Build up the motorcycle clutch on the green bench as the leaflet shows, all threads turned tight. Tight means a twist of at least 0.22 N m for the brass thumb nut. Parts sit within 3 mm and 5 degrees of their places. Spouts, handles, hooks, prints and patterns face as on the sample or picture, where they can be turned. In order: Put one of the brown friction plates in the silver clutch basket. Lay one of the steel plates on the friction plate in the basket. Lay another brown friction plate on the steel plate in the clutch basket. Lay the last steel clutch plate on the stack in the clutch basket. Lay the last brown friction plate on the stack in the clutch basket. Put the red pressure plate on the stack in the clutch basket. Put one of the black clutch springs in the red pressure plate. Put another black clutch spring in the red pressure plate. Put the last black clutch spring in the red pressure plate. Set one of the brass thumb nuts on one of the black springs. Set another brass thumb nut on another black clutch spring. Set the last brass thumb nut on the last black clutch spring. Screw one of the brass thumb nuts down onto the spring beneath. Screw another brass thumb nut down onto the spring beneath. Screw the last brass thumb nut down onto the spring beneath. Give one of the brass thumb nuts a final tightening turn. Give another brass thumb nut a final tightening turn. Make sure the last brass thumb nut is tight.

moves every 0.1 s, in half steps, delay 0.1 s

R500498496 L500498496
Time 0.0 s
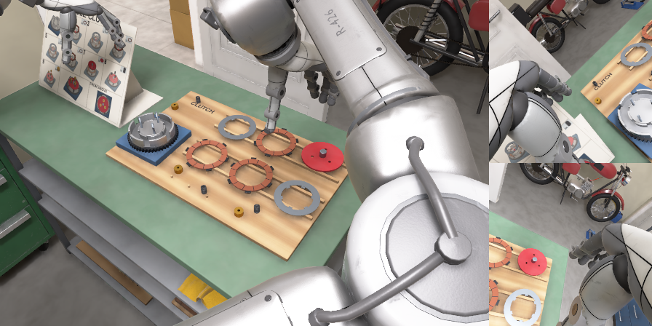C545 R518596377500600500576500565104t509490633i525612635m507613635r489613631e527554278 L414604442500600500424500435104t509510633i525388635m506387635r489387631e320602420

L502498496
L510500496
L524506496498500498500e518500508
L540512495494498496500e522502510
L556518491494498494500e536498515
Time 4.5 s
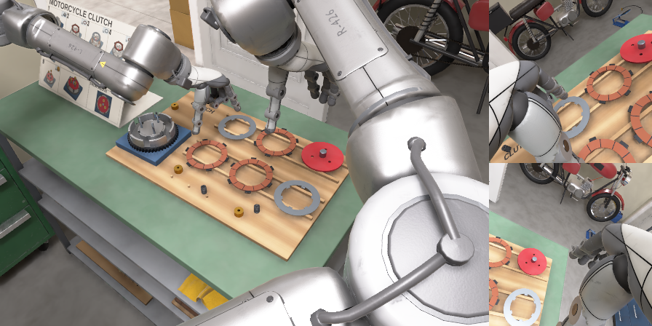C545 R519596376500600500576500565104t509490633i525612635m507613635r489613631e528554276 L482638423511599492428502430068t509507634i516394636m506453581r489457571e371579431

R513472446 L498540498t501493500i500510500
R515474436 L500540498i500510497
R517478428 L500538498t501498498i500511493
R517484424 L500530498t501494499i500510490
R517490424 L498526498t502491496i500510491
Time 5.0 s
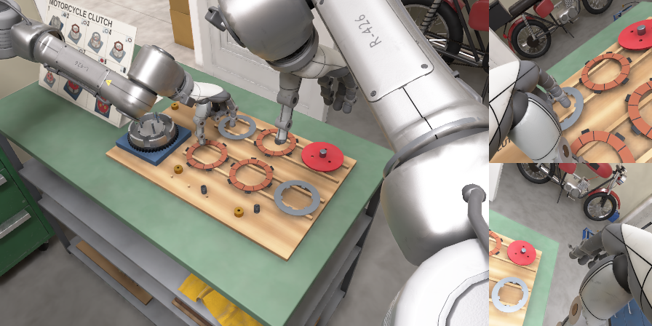C545 R523590360500600500576500565104t509490633i525612635m507613635r489613631e531551259 L482649423511599493429503430049t511497634i517411631m506453581r489457571e372587431

R517494424 L498516498t502490493i500510494
R517498426 Lt502490491i500504498
R517498424 Lt502490492i500503500
R517498424 Lt502490495i500502500
R517498426 Lt500499502m500500499
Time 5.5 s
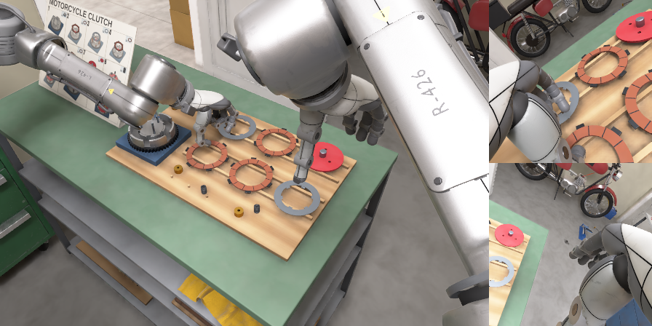C545 R528589340500600500576500565104t509490633i525612635m507613635r489613631e531552238 L482652423511599493429503430028t514481624i517421624m506453581r489457571e372588431

R517500426 Lt499499502i501506498m500500497r500499498
R517498426 Lt499503499i500501500m500500499r501500500
R517498424 Lt501498497m500500501r500500501
R515498428
R515500432 Lt501497499
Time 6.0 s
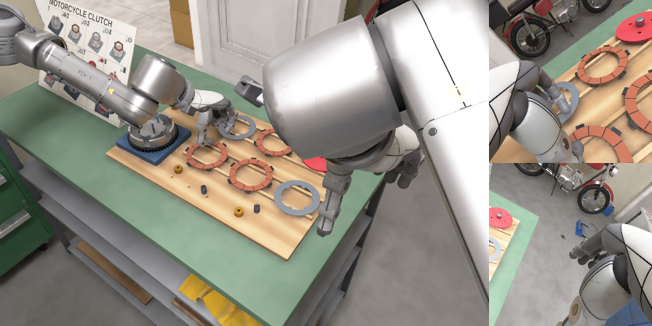C545 R533589320500600500576500565104t509490633i525612635m507613635r489613631e526552216 L482652423511599493429503430025t515480623i517424623m507453580r489457571e372588431

R515498440 Lt500499500
R511498448 Lt500496499i500503499m500500499r500500499
R509498458500500500500 Lt500498500i500499500m501500500
R507498466 Li500501500m501500500
R502498478 Lt500499500i500498500m500500501
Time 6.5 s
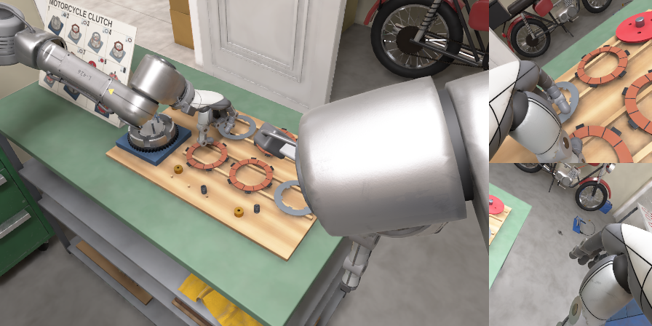C545 R536589306500600500576500566104t509490633i525612635m507613635r489613631e519551202 L482652423511599493429503430021t515476622i517424623m507453580r489457571e372588431

Lr500500501
Li500499500m499500500
hold
R498498500 L498498500
hold
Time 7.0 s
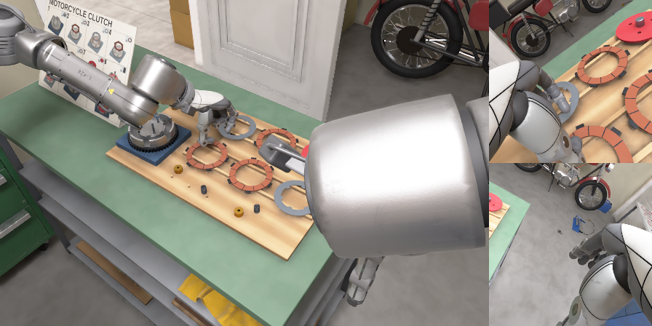C545 R537589304500600500576500565104t509490633i525612635m507613635r489613631e519551201 L482652423511599493429503430021t515475622i517423623m506453580r489457572e372588431

hold
R496496498 L498498502
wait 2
L498500498
L496510498
L496522498500502500500e504512498
L498528498e504512498
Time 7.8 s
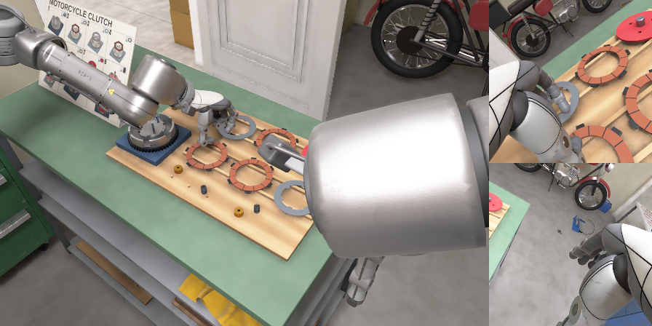C545 R537589304500600500576500565104t509490633i525612635m507613635r489613631e519551201 L481654423511599493429503430021t515475622i517423623m506453580r489457572e372590431

L498528498500502498500
L498522498
L496514500
L494506498
L492502494
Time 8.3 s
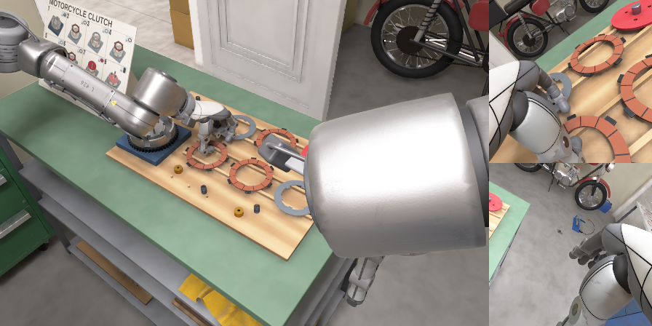C545 R537589304500600500576500565104t509490633i525612635m507613635r489613631e519551201 L481660423511599493428503431021t515475622i517423623m506453580r489457572e371593430

hold
hold
hold
Lt500497500i500503500
Lt501495500i501505500
hold
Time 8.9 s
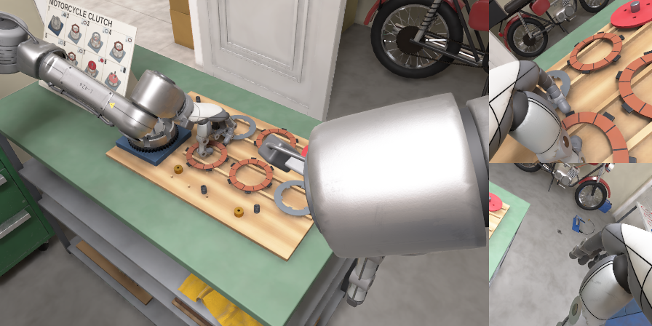C545 R537589304500600500576500565104t509490633i525612635m507613635r489613631e519551201 L481660422511599493428503431018t516473622i517425623m506453580r489457572e371593430

Lt501495500i501505500
Lt501496500i500505500
Lt501496500i500505500
Lt501496500i500505500
Lt501496500i501505500
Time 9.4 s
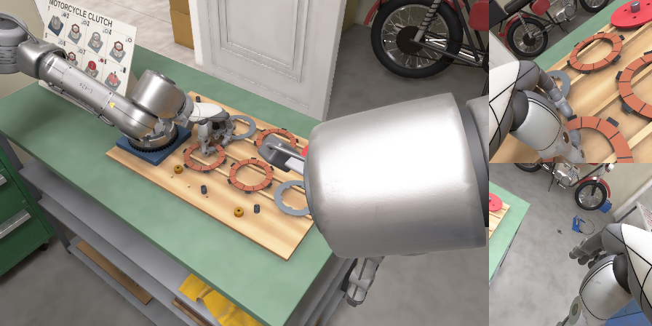C545 R537589304500600500576500565104t509490633i525612635m507613635r489613631e519551201 L481660422511599493428503431008t517466622i518432624m506453580r489457572e371593430

Lt501496500i501505500
Lt500499500i500502499
Lt500495498i500506497m500500498r500500498
Lt501490497i501510495m500500496r500500497
Lt501489496i502511495r500500497
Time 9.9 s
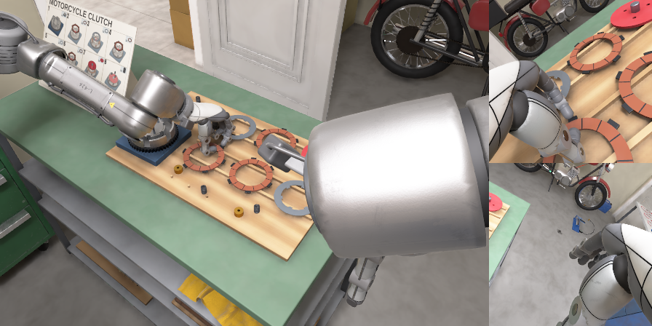C545 R537589304500600500576500565104t509490633i525612635m507613635r489613631e519551201 L481660422511599493428503431004t517464622i519435623m506453578r489457570e371593430

Lt501490497i502508497m500500497r500500497
Lt500495499i500504499m500500497r500500497
Lt500496499i500503499m500500497r500500497
Lt500496499m500499498r500499498
L498494500
